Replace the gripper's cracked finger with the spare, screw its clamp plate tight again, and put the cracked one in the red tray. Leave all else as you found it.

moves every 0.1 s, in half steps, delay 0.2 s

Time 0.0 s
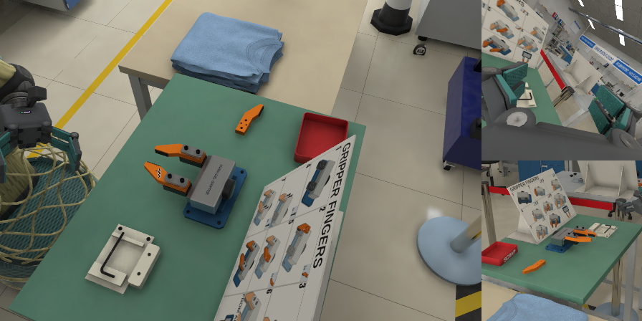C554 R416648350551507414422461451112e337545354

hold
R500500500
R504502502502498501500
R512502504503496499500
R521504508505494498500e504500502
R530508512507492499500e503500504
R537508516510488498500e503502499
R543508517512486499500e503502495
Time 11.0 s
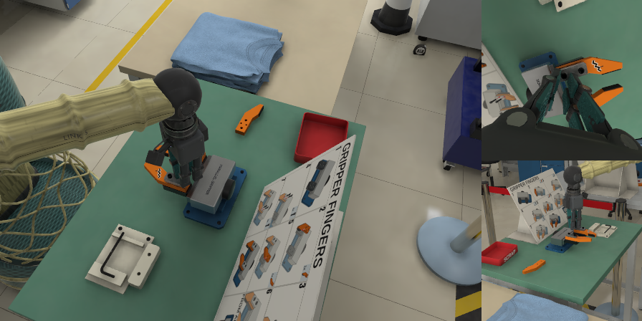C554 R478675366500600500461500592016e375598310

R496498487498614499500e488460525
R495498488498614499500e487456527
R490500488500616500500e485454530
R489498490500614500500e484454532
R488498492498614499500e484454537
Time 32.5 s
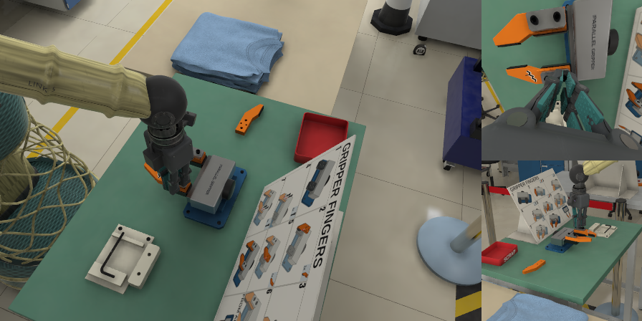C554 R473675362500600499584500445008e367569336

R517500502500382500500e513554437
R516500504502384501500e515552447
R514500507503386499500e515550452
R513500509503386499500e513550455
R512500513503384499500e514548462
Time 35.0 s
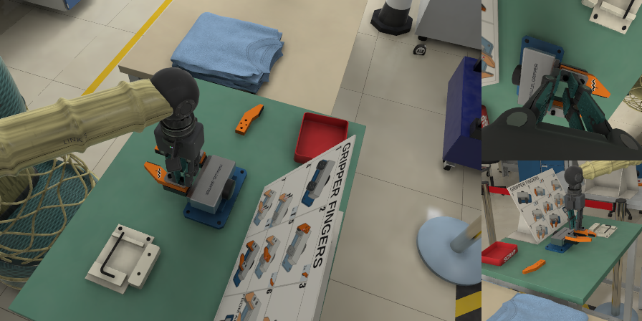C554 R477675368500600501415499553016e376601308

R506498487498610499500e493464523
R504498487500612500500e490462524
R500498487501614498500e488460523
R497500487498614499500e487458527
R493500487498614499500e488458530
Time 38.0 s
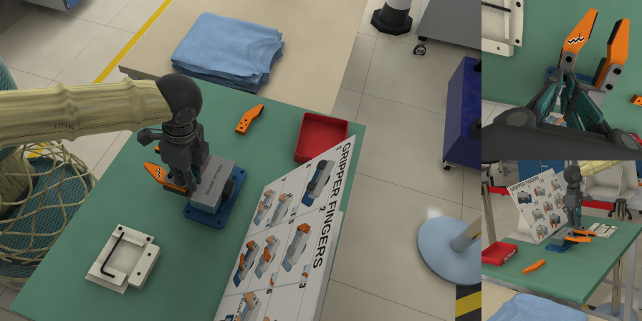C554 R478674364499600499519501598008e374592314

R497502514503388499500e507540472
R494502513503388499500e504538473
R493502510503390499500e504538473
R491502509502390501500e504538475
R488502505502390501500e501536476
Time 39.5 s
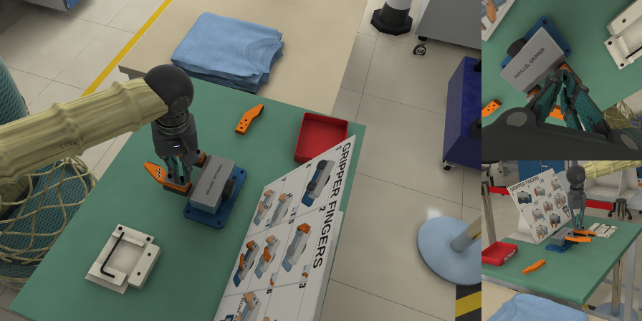C554 R474673368500600500402500478008e375608302

R500504500
R500508500500500500510
R500506500500500500508
hold
hold
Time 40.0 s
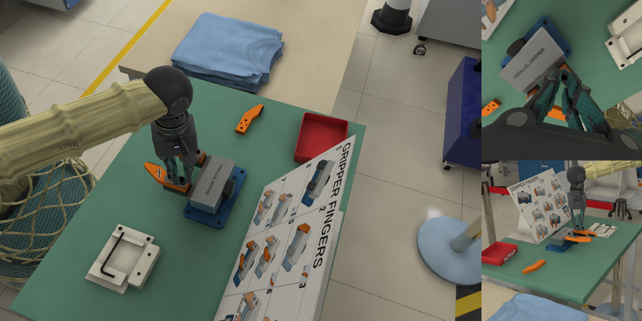C554 R474674368500600501402500478017e375609302

R499500502500502500500
R502500501500516500500e501500503
R506500501500534500500
R509500500498566499500e503484513
R512498499498594499500e502474519
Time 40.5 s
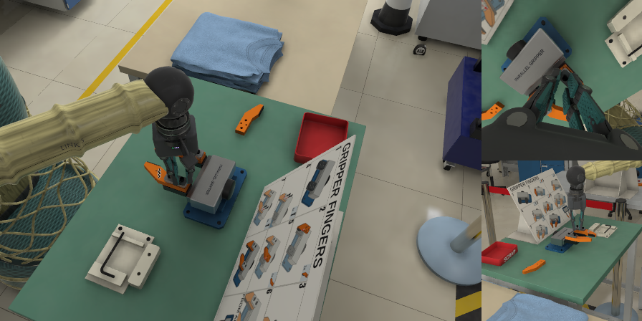C554 R475675368500600501400500491016e375608303

R513492497500610500500e498466521
R512482495500614500500e496460525
R511478492498614499500e492456525
R509480491498614499500e491458527
R496486491500612500500e483456521
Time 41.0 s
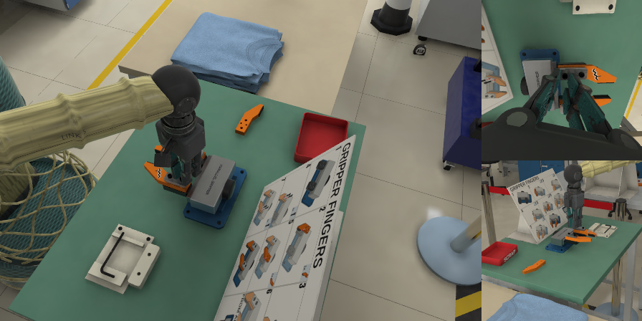C554 R478672367500600500437500578016e375599309

R477494493500606500500e473454513
R463498497498606499500e467450513
R461498507498606499500e469448518
R463498515500604500500e471446526
R468500520500604500500e475444537
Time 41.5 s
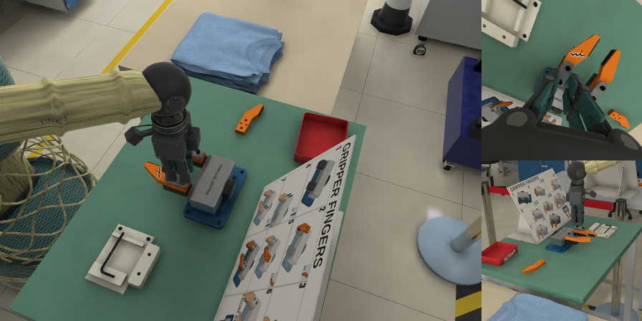C554 R472670366500600500532500595016e368586314

R472500524500606500500e480444548
R487498522500608500500e489448557
R502498514500614500500e497452565
R513504504500618500500e505458572
R516514499500622500500e509462576
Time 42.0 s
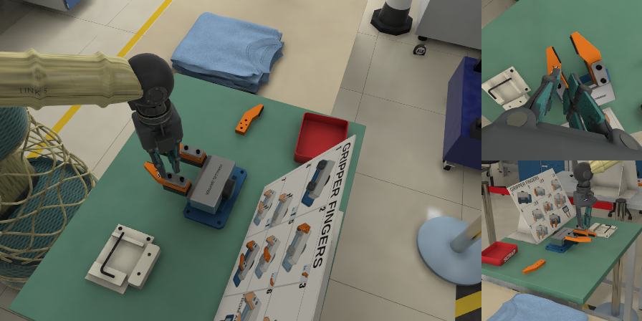C554 R467670371500600500597500524016e364572327

R514520498498620499500e511468577
R512520495498618499500e511470577
R510512494498594499500e506478563
R506502492500564500484e503482553
R502500496500522500500e498488530
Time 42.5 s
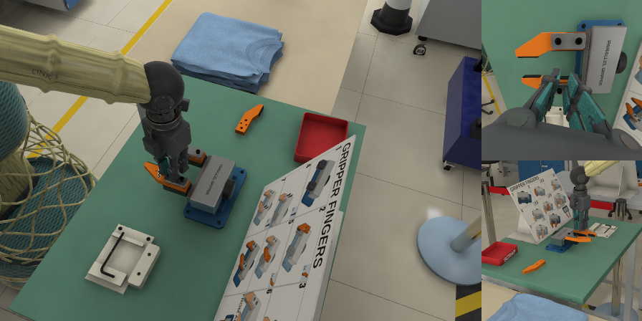C554 R471675370500600500568500427016e367563347

R498500504498482499500
R495500506500440500500
R492500507502404501500e495524430
R487500507502384501500e494534414
R487500504502378501500e494540412
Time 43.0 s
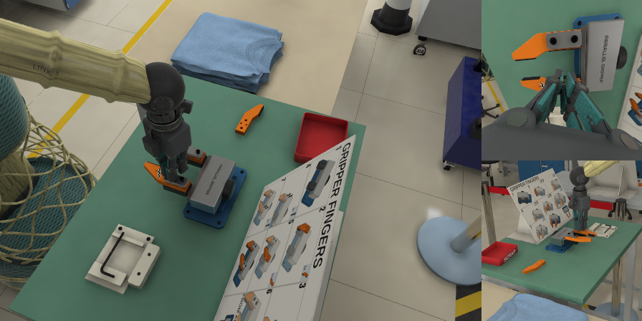C554 R470675371500600499586500449008e366564344

R487500500502378501500e494544412
R487500496504378502500e495548415
R488500492504380502500e497552420
R491500491502380501500e499554426
R493500487500384500500e500554433
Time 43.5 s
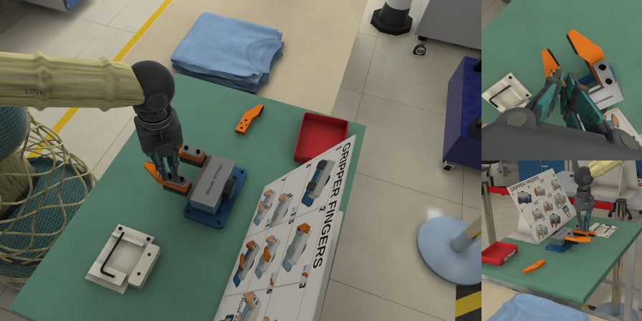C554 R466675370500600500584500555008e365575323

R497500487502388501500e503552441
R500500487502388501500e503552448
R503500486500388500500e503550453
R505500485500390500500e505550458
R509500487500392500500e506548465
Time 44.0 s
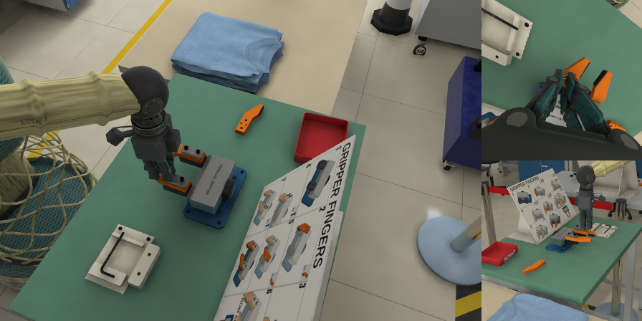C554 R464675367500600500495500600008e365588308

R511502487501394498500e508546470
R513502491501394498500e509546473
R515502492501396498500e512544477
R516502495501394498500e513542482
R517502497501394498500e516540486
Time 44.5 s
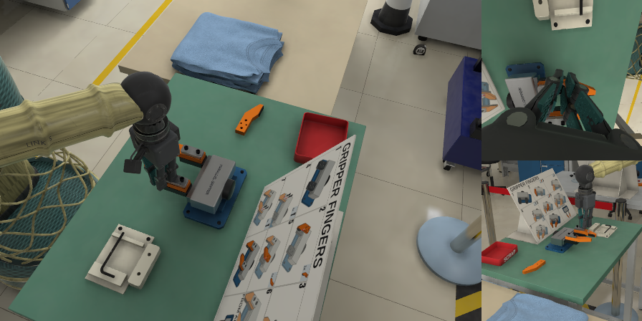C554 R466674364500600500414499551008e367600300

R516502499501404498500e514536489
R513502502501430498500e511526492
R508502502501464498510
R504502502501502498508
R498502499501538498500
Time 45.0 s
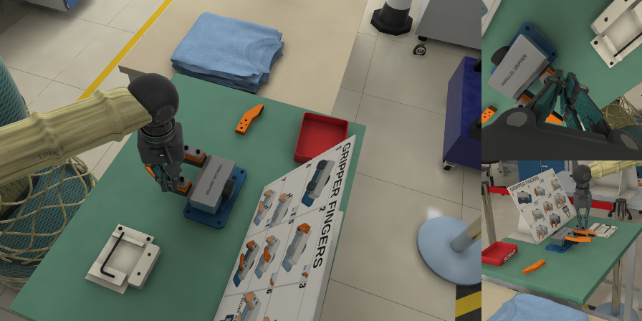C554 R469674363499600500402499482009e370607298

R491498500500572500500e488478505
R486498502498594499500e487470509
R487500504498604499500e485464513
R489498508500604500500e488460516
R491498509500604500500e490460520
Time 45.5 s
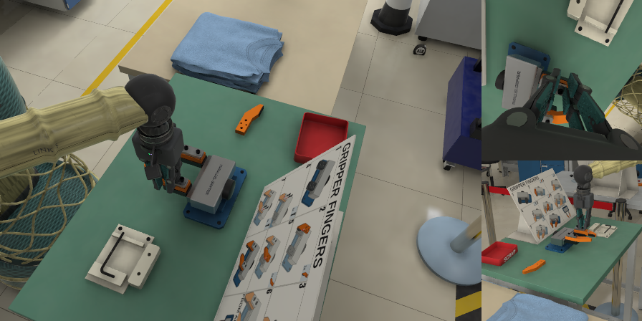C554 R466675364500600500412500547016e367601300

R492498512498604499500e490458524
R491500513498606499500e492458530
R496498513500608500500e494454535
R499498515500608500500e496452540
R502498514500608500500e498452544
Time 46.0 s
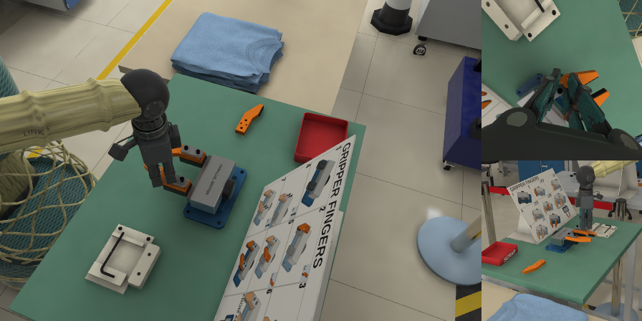C554 R464675367500600500491500600016e365589307

R504500513500610500500e500454549
R507498513498612499500e500452554
R510498512498612499500e502454559
R513498511498616499500e501454565
R513500506500620500500e503454571
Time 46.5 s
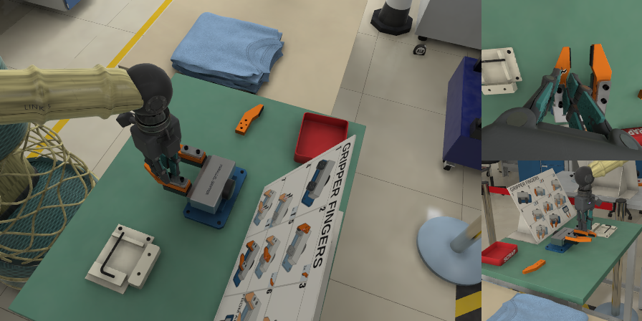C554 R466675370500600500581500559016e365577321

R514500503501620498500e501456574
R515498501499618497500e503458575
R513498497498618499500e504464578
R513498493498616499500e504466578
R510500494498590499500
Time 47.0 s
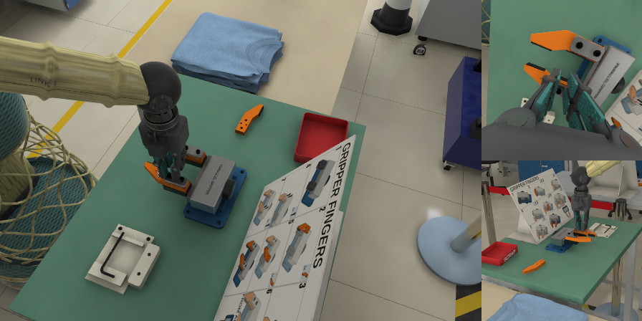C554 R470675371500600500589500453016e366566341

R504498496500556500500e502480555
R502500496500526500500
hold
hold
R498502504500484500484
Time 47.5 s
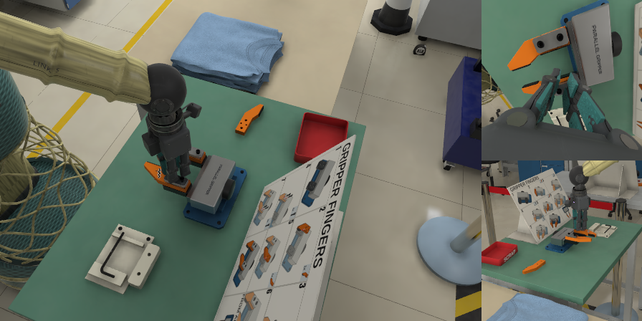C554 R471675369499600500557500418016e367561353

R495500506500464500500
R492500507500428500500e494514450
R487500507500396500500e493526425
R484500505502382501500e494534414
R484500501502380501500e494540412
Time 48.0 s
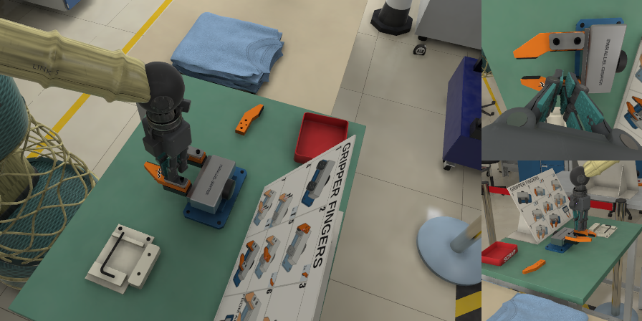C554 R470675371500600499589499455008e366564344

R486500497502380501500e496546413
R487500494503380504500e499550417
R489500490503382504500e498552423
R492500489502384501500e497552429
R495500488500386500500e499552435
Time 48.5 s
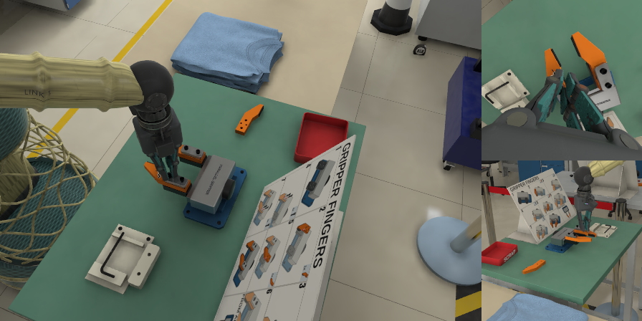C554 R465675370500600500580500560008e365575322

R498500486502390501500e502550443
R501500485502390501500e503550450
R504502487500390500500e504550455
R507502486501392498500e506550461
R511502487501394498500e508548466
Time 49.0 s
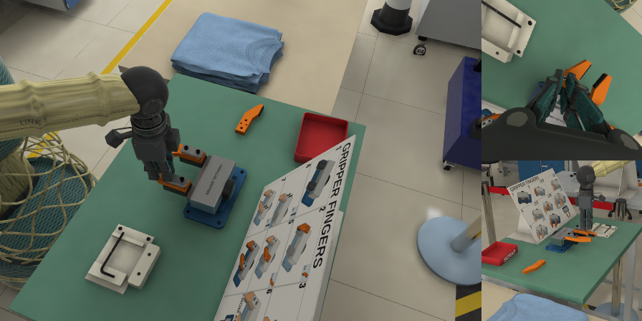C554 R464674367500600500488500599008e365589308

R512502490500394500500e510546471
R515502492500394500500e512544475
R516502495503394499500e512542479
R517502497503396499500e514540485
R518502500501396498500e515540487
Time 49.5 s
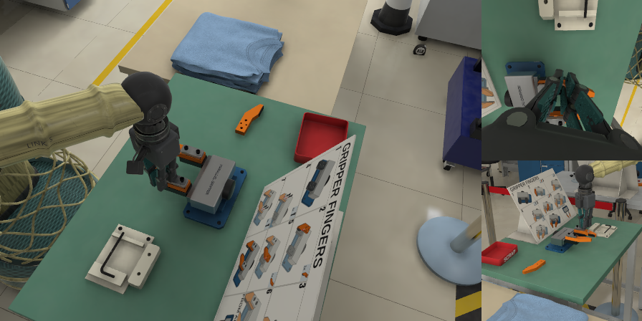C554 R466674363499600500411499545008e367600300

R514502503501412498500e514532489
R512502504501440498510e510522494
R505502503501476498508
R499502502501512498500
R493500501500550500500
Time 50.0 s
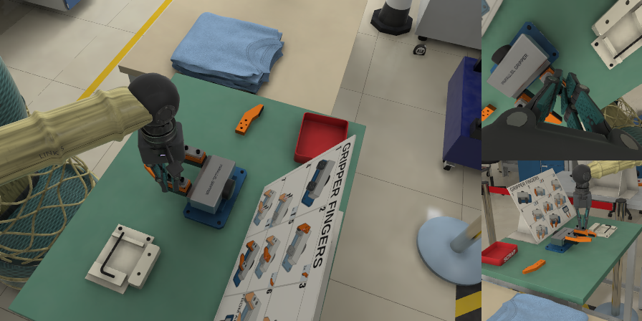C554 R469675363499600500402499482017e370607298

R490498502500582500500e487472507
R488498505498600499500e487468509
R486500506498606499500e485464513
R487498507500604500500e487460518
R490498511500604500500e489460521
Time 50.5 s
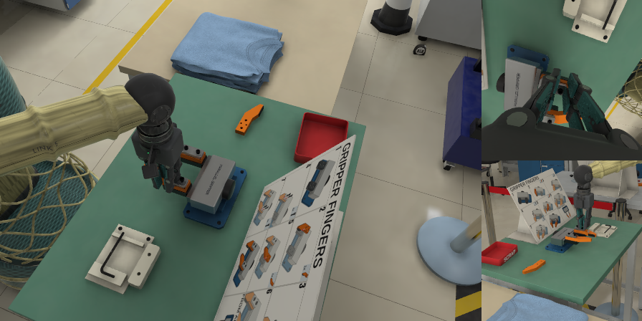C554 R466675364500600500415500553016e367600301

R492498512500606500500e491458527
R496500513498606499500e493456532
R497498514498606499500e495454538
R499498515500610500500e497452541
R502498514500610500500e497452546
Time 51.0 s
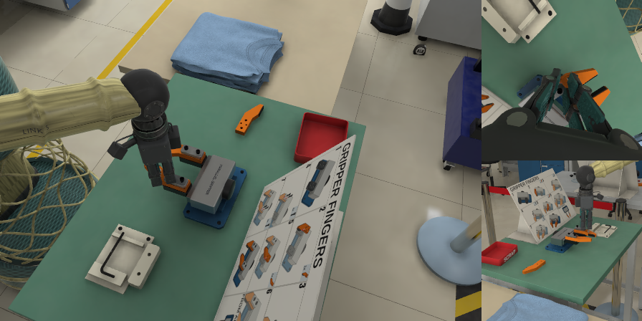C554 R464675367500600500496500600016e365588308

R504500513498608499500e499452551
R509500513498612499500e500452558
R511498510501614498500e500452563
R512498508501616498500e502454568
R513500504498620499500e504456573
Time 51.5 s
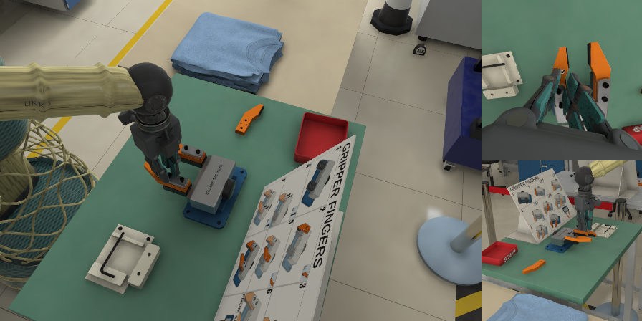C554 R466675370500600500584500554016e365575323

R516500504498620499500e506458577
R515498501500620500500e506460579
R513498496500620500500e505464580
R511500492498610499500e503472575
R508500493498578499500
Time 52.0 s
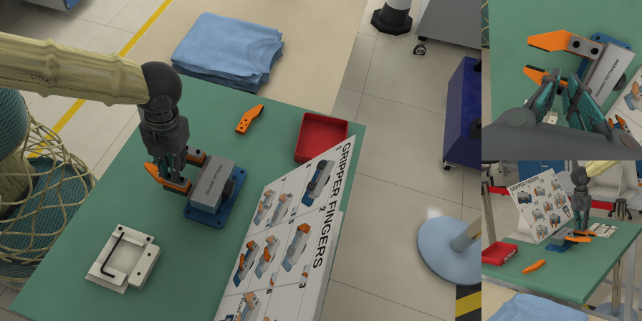C554 R470675371499600500585501447016e367564344

R504498497499540497484e500484545
R500498500498500499500
R496500504500462500500
R492500507502422501500
R487500507502392501500e494528421
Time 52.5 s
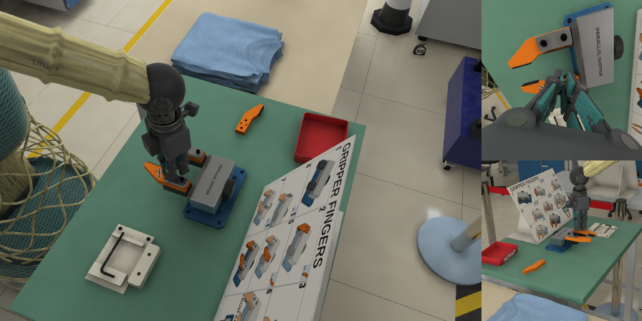C554 R471675370500600500569500427008e366562351

R484500505500382500500e494536410
R484500501502380501500e495542411
R486500497503380504500e498546414
R487500496501382503500e499548417
R488500492502382501500e498550423
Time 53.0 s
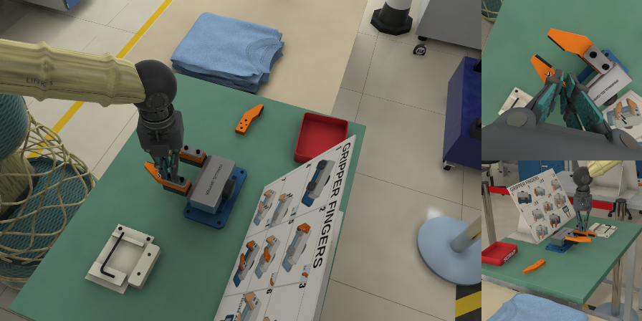C554 R467675371500600499597500525008e365570330

R492500489502386501500e499552430
R495500488501388503500e501554436
R498500486502388501500e502552443
R501500485502390501500e503550450
R504500487500392500500e506550456
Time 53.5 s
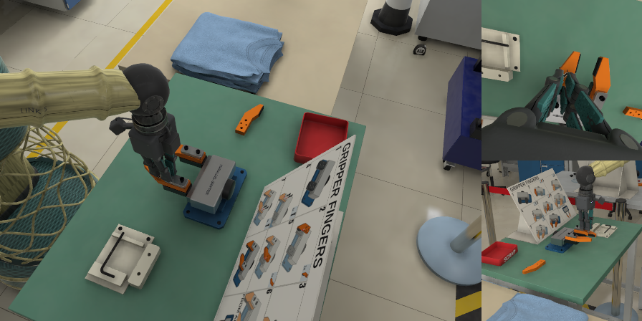C554 R464675368500600500525500597008e364583312

R506502487500392500500e508548462
R510502489500394500500e508546466
R512502490500396500500e510546471
R513502491502396501500e512544477
R514502494503394499500e512542479
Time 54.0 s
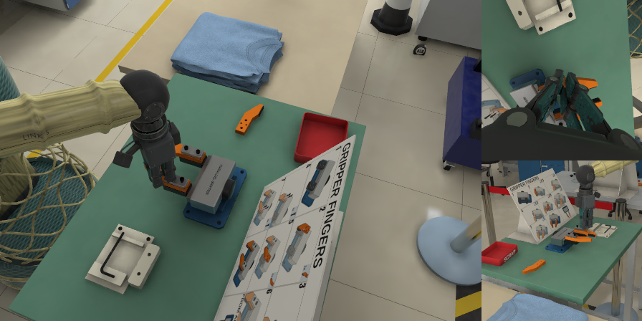C554 R465674364500600500432500574008e366596302

R517502497501396498500e512540484
R516502499501398498500e515538487
R514502503501418498500e513530491
R510502503501444498500e509518496
R505502503501472498500e505512498
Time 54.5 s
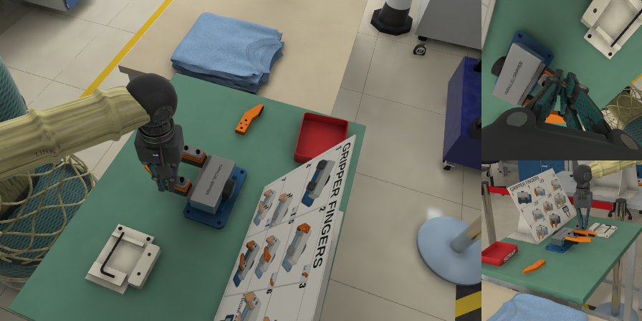C554 R468674363499600500400499491008e369606298

hold
hold
R501502503500516500510
R498502504500536500508
R494504504500566500500e493480505
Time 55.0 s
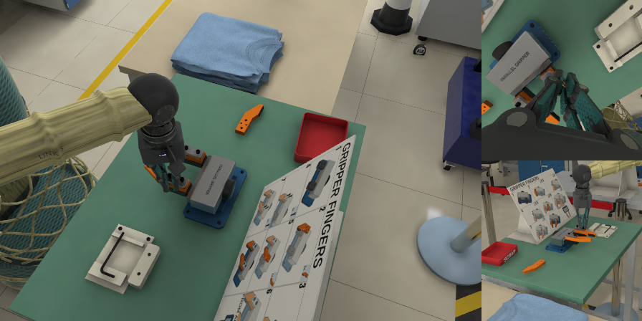C554 R469674363500600500402500482012e369606298

R487500503500592500500
R485498504500604500500e485464513
R487498507498606499500e486462515
R488500510498604499500e490462520
R490498511500604500500e490458524
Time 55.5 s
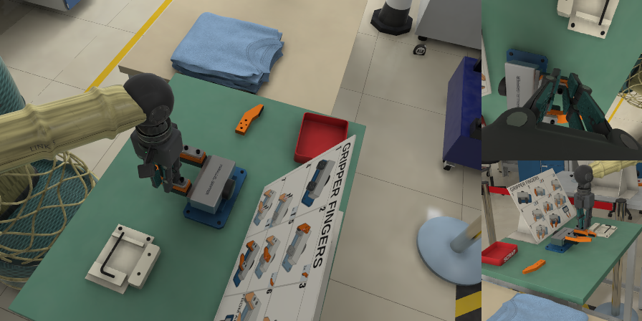C554 R466675364500600500419500559016e367598301

R492498512500604500500e492456530
R496498512500606500500e494454535
R499500515500608500500e496454540
R501500516498610499500e497454546
R504498515498610499500e499452551
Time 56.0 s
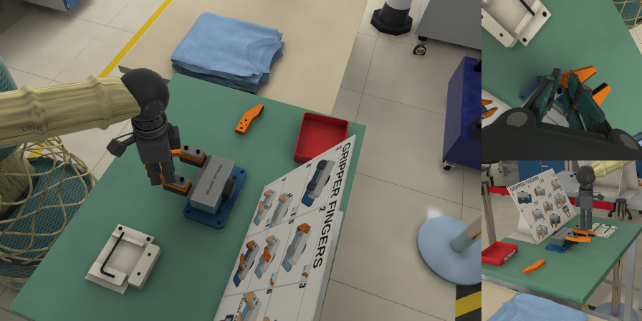C554 R464675367500600501504499600016e365586310

R507500513500610500500e500452554
R510498512500612500500e502452559
R511498510500614500500e501454565
R513500506498618499500e503456571
R513500504498618499500e503456575
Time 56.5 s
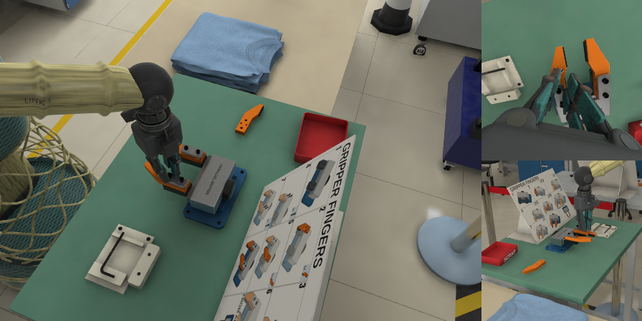C554 R466675371500600500589500546016e365574325

R515498501499620497500e504458578
R515500496499620497500e505464580
R513500493500618500500e506468583
R510498494500598500500e505474572
R506500496498566499484e502484546
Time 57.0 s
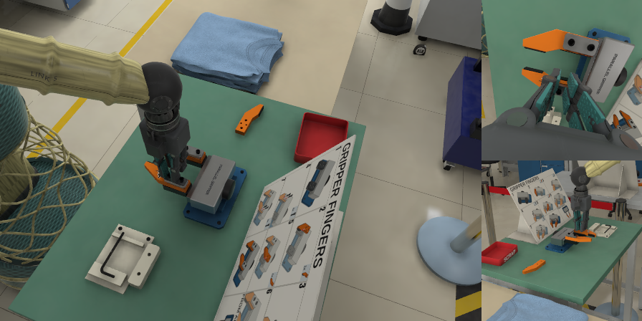C554 R470675370500600500580500440016e366563347

R502500496498526499500
R498500499500486500500
R494500504500444500500
R490500506500408500500e495522435
R486500506502386501500e495532415
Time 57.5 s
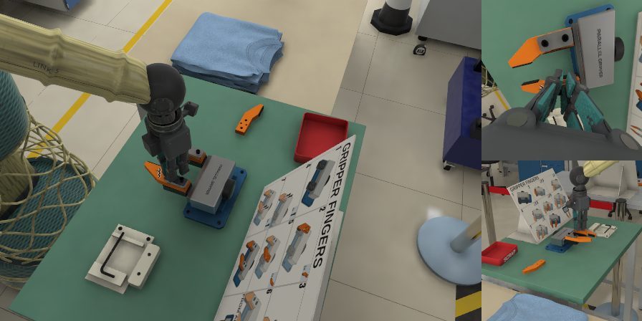C554 R471675370500600500573500432008e366562349

R485500504502380501500e494538412
R485500499501378503500e496544413
R487500496501380503500e497550416
R488500492501380503500e497550420
R491500491502382501500e498550428
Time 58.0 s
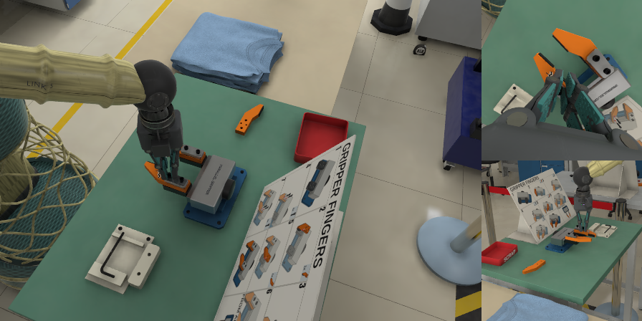C554 R466675371500600499594500533008e365572328

R495500488502386501500e500552433
R497500487502388501500e503552441
R500500487502390501500e502550447
R503500486500392500500e505550453
R506500487500390500500e505550458
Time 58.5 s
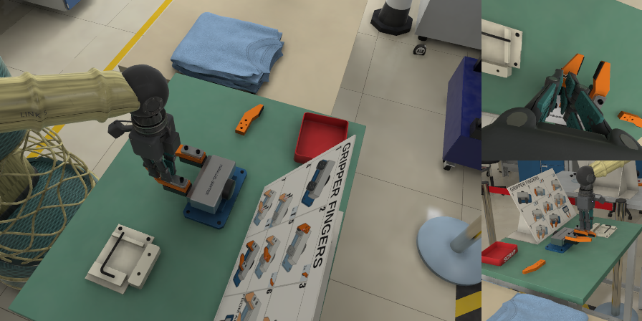C554 R464675368500600500518500598008e364585311

R510500489500392500500e508548466
R512500490501394498500e508546470
R513500493503396499500e511544474
R516500495503396499500e512540479
R517500497501394498500e513540482
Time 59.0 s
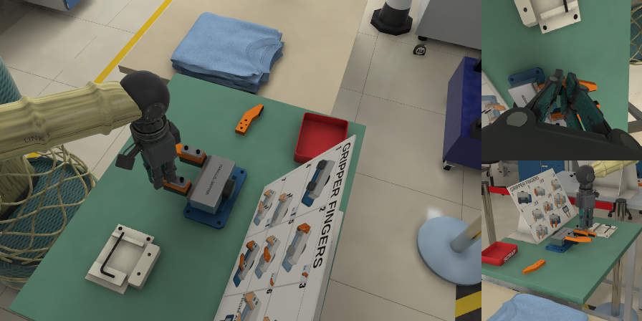C554 R465675364499600500427500568008e366598302

R517500502501396498500e516540486
R516500504503404499500e514536489
R513500504503428499500e510524494
R508500506501460498510e506516496
R502500505501500498508
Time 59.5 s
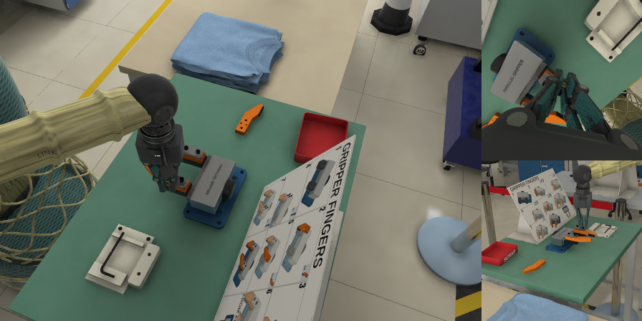C554 R468675363499600500401499487008e370606298

R498500504501534498500
R490500502500570500500e488476505
R487498503500594500500e487468509
R487500504500604500500e486464511
R487498507498606499500e488460516
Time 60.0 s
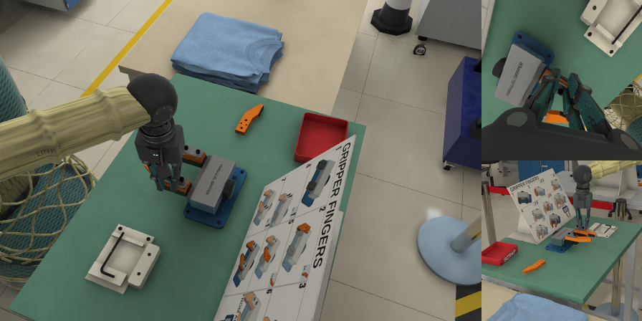C554 R467675364499600500404499527016e368603299

R488498510498606499500e489460521
R492498512498604499500e489458526
R494500513500604500500e492458530
R496498513500606500500e495454533
R499498515500608500500e496454538
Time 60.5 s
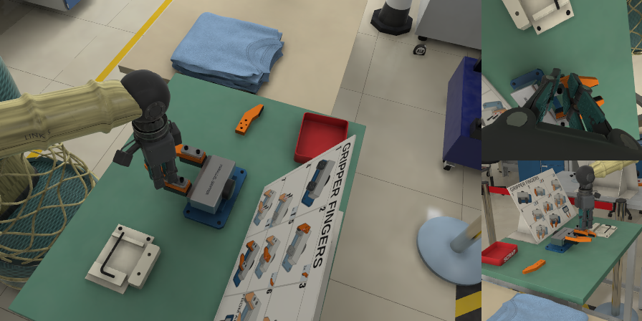C554 R465675366500600500469500595016e365592306

R502498514500608500500e497452546
R504500513498608499500e497454550
R507498513498612499500e499452555
R510500512500614500500e502452559
R512500508501616498500e502452564
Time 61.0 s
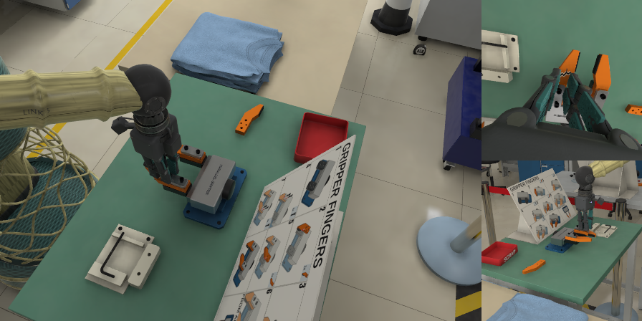C554 R465675370500600500565500576016e365579318

R513500506498618499500e503454571
R513498504498620499500e503458575
R515498501498620499500e504460578
R515500496499620497500e505462580
R513500493499616497500e505466580
